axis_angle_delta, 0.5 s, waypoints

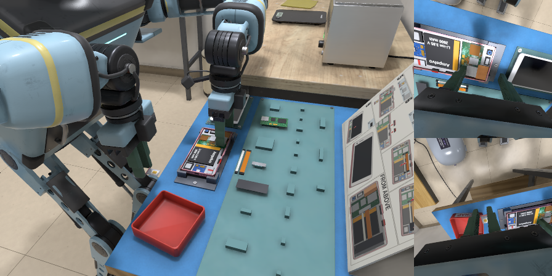R 368 -156 68, 9 2 -100, -15 99 0, 18. L 445 67 26, 0 -2 -100, -15 99 -2, 72. Base. Camera 689 -483 468, -38 70 -61, 89 45 -4

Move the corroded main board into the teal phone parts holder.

right position: 0.0 0.1 0.1; rotation: -0.74 -0.60 -0.31 0.1; gripper: 1.2
left position: -0.1 -0.8 0.5; rotation: 0.95 0.31 0.01 0.8; gripper: 7.0
base: 0.0 0.0 0.0
